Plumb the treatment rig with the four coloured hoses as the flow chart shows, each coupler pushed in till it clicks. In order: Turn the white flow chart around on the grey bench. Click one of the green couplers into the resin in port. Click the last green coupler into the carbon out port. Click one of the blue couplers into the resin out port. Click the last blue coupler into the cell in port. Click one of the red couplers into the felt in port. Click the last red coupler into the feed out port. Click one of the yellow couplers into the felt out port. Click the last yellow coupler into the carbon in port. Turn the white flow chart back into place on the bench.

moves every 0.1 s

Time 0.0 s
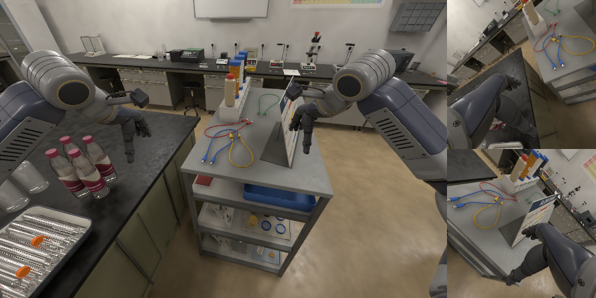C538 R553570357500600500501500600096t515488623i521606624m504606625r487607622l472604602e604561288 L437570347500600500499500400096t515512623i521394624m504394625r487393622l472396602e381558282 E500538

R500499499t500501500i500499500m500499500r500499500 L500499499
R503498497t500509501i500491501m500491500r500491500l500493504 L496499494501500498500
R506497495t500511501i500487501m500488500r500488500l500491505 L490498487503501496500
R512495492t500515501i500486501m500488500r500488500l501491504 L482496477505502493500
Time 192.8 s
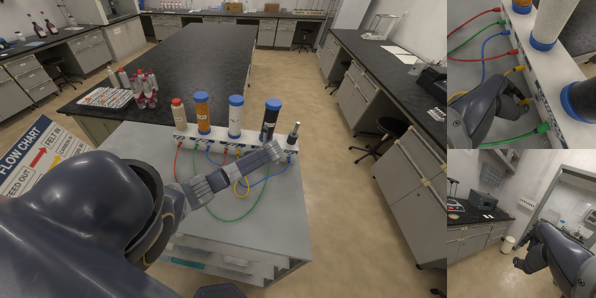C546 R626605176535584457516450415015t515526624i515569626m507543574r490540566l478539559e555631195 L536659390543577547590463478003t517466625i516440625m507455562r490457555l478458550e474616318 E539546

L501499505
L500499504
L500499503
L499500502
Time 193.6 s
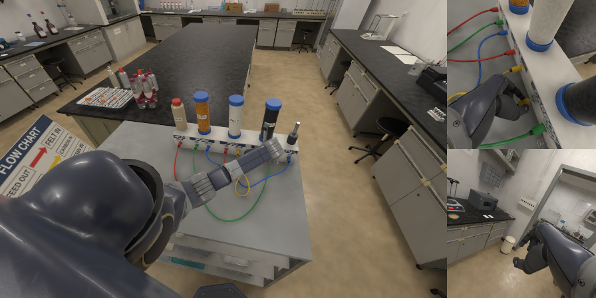C546 R626605177535584458516450415015t515526624i515569626m507543574r490540566l478539559e555631195 L537659392544577547590463478003t516465624i516441625m507455562r490457555l478458550e475615319 E539546

Lt503476490i505524489
L499500501t504470486i506530485m500500501
L500500503t505467484i507532483
L500499505i507533483
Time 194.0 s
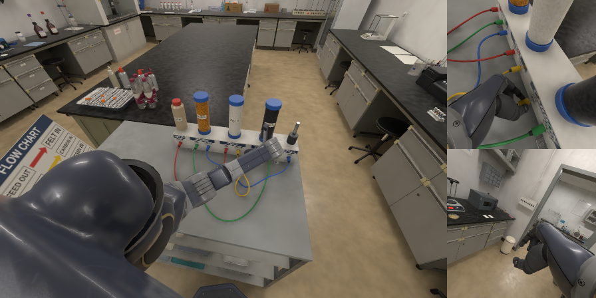C546 R626605177535584458516450415015t515526624i515569626m507543574r490540566l478539559e555631195 L537659393543577547590463478001t516464624i516441625m507455563r490457555l478458550e476615320 E539546

L500499506
L501499506
L502499505
L502498505
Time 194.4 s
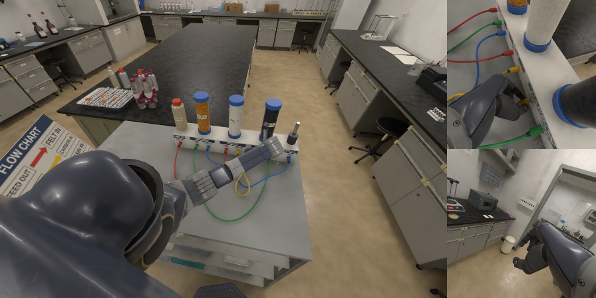C545 R626605177535584458516450415015t515526624i515569626m507543574r490540566l478539559e556631195 L537659395543577547590463478001t515464624i516440625m507455563r490457555l478458550e477614321 E539546

hold
hold
L502499505
L504498507
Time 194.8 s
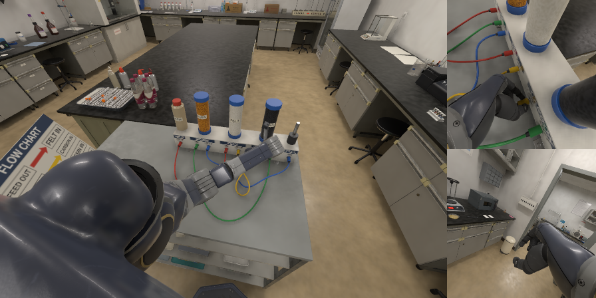C545 R626605177535584458516450415015t515526624i515569626m507543574r490540566l478539559e556631195 L538659395543578546590463478001t515464624i516440625m507455563r490457555l478458550e477613321 E539546

L505498508501501499500
L506498509
L507497510
L508497510t505469484
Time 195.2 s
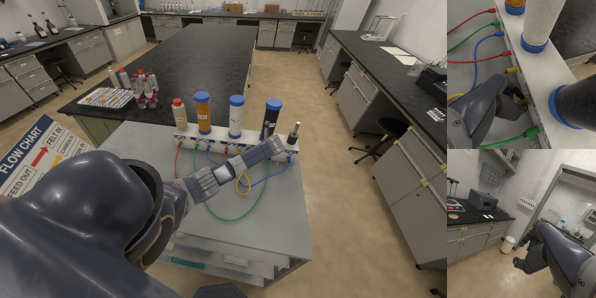C545 R627605177535584458516450415015t515526624i515569626m507543574r490540566l478539559e556631195 L539658397543578546590463478001t514463623i515439626m507455563r490457555l478458550e479612323 E539546

L508497509
L509497509
hold
L508498508
hold
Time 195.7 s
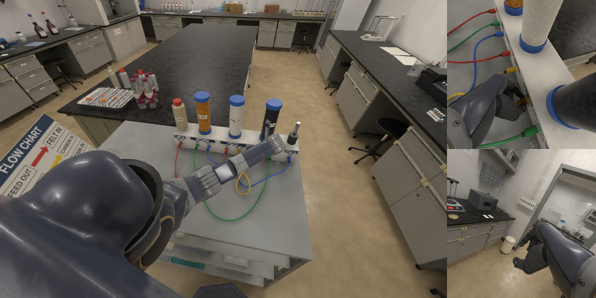C545 R627605177535584458516450415015t515526624i515569626m507543574r490540566l478539559e557631196 L539658398542578546591463479000t512461622i515438626m507455563r490457555l478458550e481611324 E539546

hold
L507498506t505478491i505529488
L505499504t502492497i502510497
L503499502t500501500i500499500e495500502
L500499500t500502500i499499500
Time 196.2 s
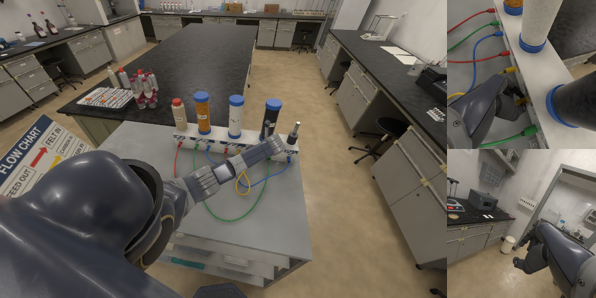C546 R626605177535584458516450415015t515526624i515569626m507543574r490540566l478539559e556631195 L539658397543577547590463478002t511461622i515434627m507455563r490457555l478458550e479611323 E539546

L498498498t500504500i499499499
L497496497t500505500i500498499
L496490495t502510501i500495499m500502503r500502504l501502502
L496483495t502509501i500496499m500501504r500501503l500502505
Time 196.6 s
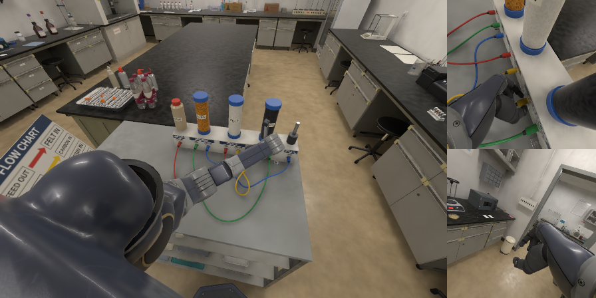C546 R626605176534584457516450415015t515526624i515569626m507543574r490540566l478539559e555631194 L538655395544577547590462477011t512469623i515431626m507456565r490458557l478459551e476612322 E539546

L496478496t503507502i501499500m500501507r500502507l500501504
L496477496t502504501i500502500m500500506r500501504l500501506
L497481496i500502500m499500506
L498486498m500500502r500500502l501501504
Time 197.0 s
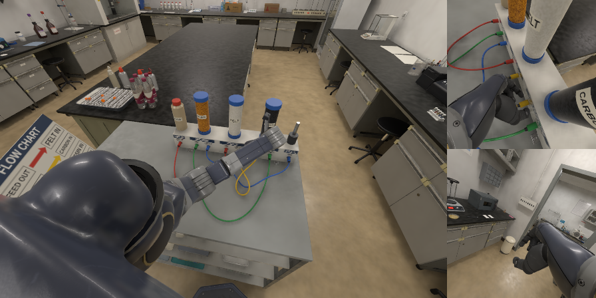C546 R626605176535584458516450415015t515526624i515569626m507543574r490540566l478539559e555631195 L536646394544577547590462477015t515474624i515431625m506456572r490460562l478461558e475612322 E539546

L498492499m500500502r500500502
Lm500500502r500500502
Lr500500502
Lr500500502
B500500501
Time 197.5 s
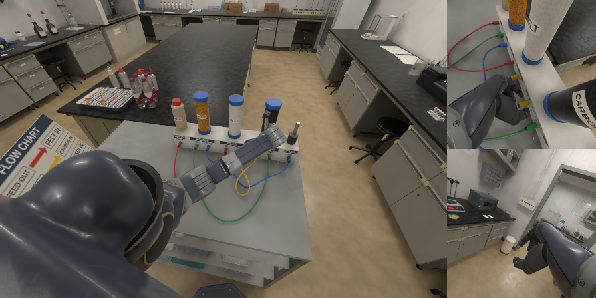C546 R626605176535584457516450415015t515526624i515569626m507543574r490540566l478539559e555631195 L536645394544577547590462477015t515474624i515431625m506457574r490460565l479461559e475612323 E539546

B498503511
B496508528
B494511543
B493513548
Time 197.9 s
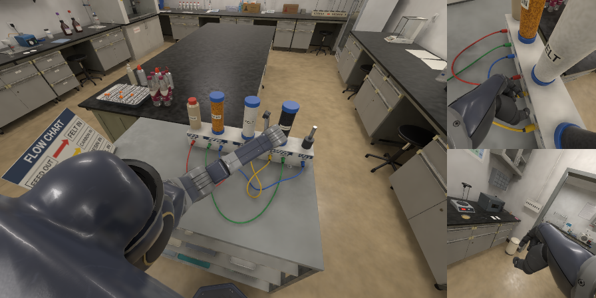C546 R626605176534584458516450415015t515526624i515569626m507543574r490540566l478539559e555631193 L536645394544577547590463477015t515474624i515431625m506457574r490460566l479461559e477612323 E539546

B494512542
B496508527
B498503513
B498504516
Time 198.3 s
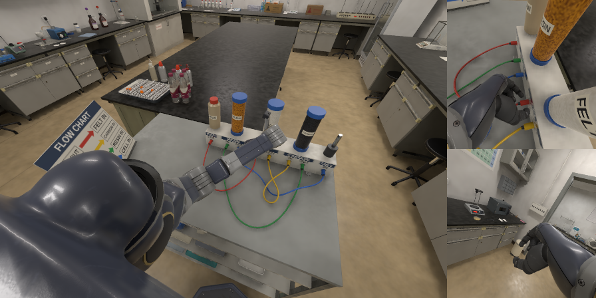C546 R626604176535584457516450415015t515526624i515569626m507543574r490540566l478539559e557631194 L537645393544577546590462477015t515474624i515431625m506457574r490460566l479461559e476612322 E539546

B497508532
B496512545
B495514547
B496512539
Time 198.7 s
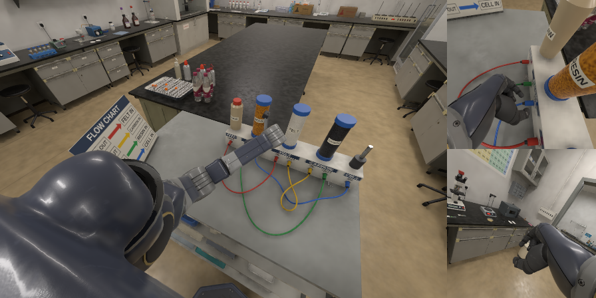C546 R626604176535584457516450415015t515526624i515569626m507543574r490540566l478539559e556631193 L536645394544577547590462477015t515474624i515431625m506457574r490460566l479461559e477612322 E539546

B498507522
B499504512
B499506520
B498511536
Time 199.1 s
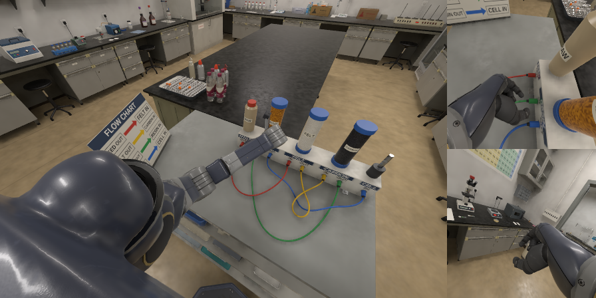C545 R626606177534584458517450415015t515526624i515569626m507543574r490540566l478539559e554631195 L536645394544577547590463477015t515474624i515431625m506457574r490460566l479461559e475612324 E539546

B497515546
B497515544
B499511532
B500504514
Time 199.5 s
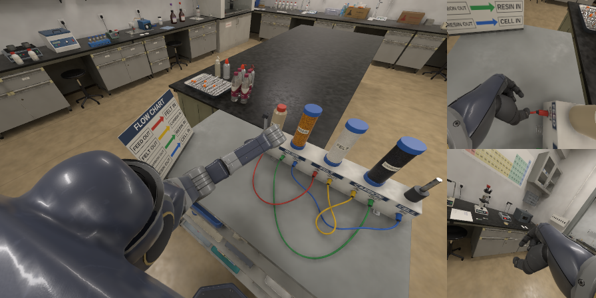C546 R627604176535583457516449415015t515526624i515569626m507543574r490540566l478539559e558631192 L537645393545577546589462477015t515474624i515431625m506457574r490460566l479461559e478612321 E539546

hold
hold
hold
hold
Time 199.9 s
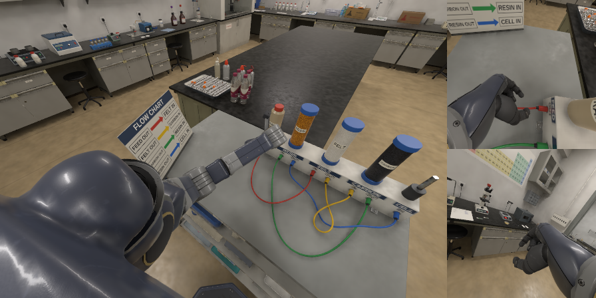C545 R626605177534584458517450415015t515526624i515569626m507543574r490540566l478539559e554631196 L536645394544577547590463477015t515474624i515431625m506457574r490460566l479461559e473612324 E539546

hold
hold
hold
hold
